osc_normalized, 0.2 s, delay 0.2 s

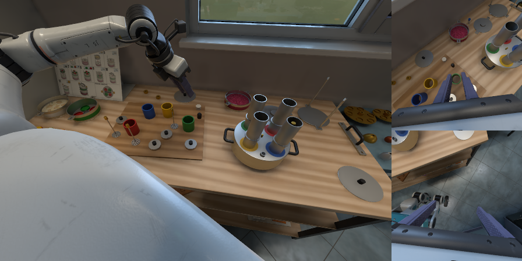R 269 -349 305, 0 0 -100, 0 -100 0, 128. L 499 356 239, 47 -6 -88, -12 -99 0, 30. Base. Head 36 49. Camera 133 46 558, 53 39 -75, 59 -81 0

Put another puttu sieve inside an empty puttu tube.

[0.000, 0.000, 0.000, 0.000, 0.000, 0.000, -1.00, -0.032, 0.149, -0.171, 0.004, -0.011, 0.006, 0.53, 0.000, 0.000, 0.000, 0.000, 0.000]
